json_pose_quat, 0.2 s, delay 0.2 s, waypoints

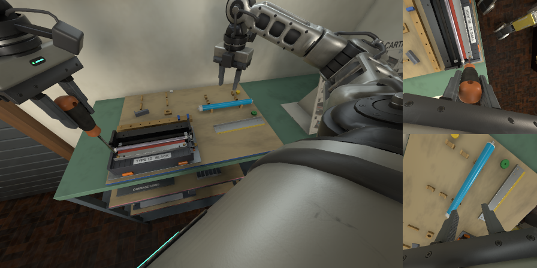R 402 -403 148, 0 0 -100, -94 -34 0, 45. L 411 30 230, -1 0 -100, -63 78 1, 33. Base. Head -38 51. Camera 100 -46 419, 50 -38 -78, -61 -79 0
{"right": {"position": [0.402, -0.403, 0.148], "rotation": [0.001, 0.818, -0.575, -0.001], "gripper": 0.045}, "left": {"position": [0.411, 0.030, 0.230], "rotation": [0.002, 0.332, -0.943, -0.003], "gripper": 0.033}, "base": [0.000, 0.000, 0.000], "head": [-0.656, 0.894]}

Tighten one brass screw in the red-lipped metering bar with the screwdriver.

{"right": {"position": [0.401, -0.403, 0.148], "rotation": [0.000, 0.817, -0.576, -0.001]}, "left": {"position": [0.411, 0.030, 0.220], "rotation": [0.003, 0.456, -0.890, -0.004], "gripper": 0.000}, "head": [-0.647, 0.892]}
